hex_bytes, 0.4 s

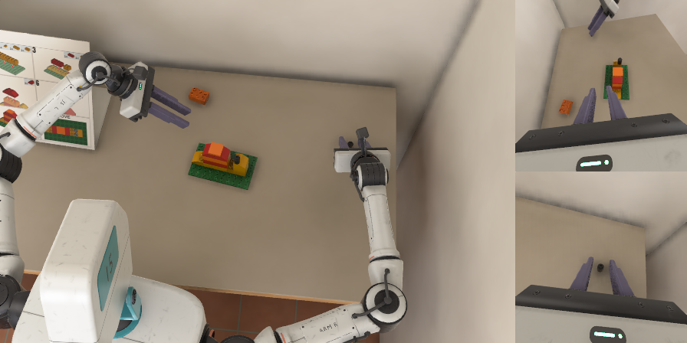R 278 1488 823, -3 69 73, 100 0 4, 38. L -150 1385 831, 70 71 -5, -7 0 -100, 26. Base. Camera 1520, 2 90 44, 100 -2 0

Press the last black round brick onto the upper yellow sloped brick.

7CB7FF839800800800FF4800800800800800800CC0800800800
